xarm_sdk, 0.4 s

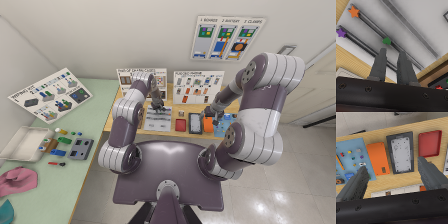R 336 -242 1050, 0 0 -100, 0 100 0, 94. L 487 116 863, 0 1 -100, -52 86 1, 23. Base. Camera 9 3 1711, 48 3 -88, 6 -100 0
right.set_servo_cartesian([335.8, -241.9, 1050.1, -180.0, -0.1, -180.0])
right.set_gripper_position(850)
left.set_servo_cartesian([486.5, 116.1, 863.4, 179.7, 0.1, -148.8])
left.set_gripper_position(210)
base.move(0.0, 0.0, 0.0)

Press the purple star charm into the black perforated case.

right.set_servo_cartesian([335.8, -242.3, 1049.9, -180.0, -0.1, -180.0])
left.set_servo_cartesian([520.0, 43.4, 854.3, 180.1, 0.1, -135.6])
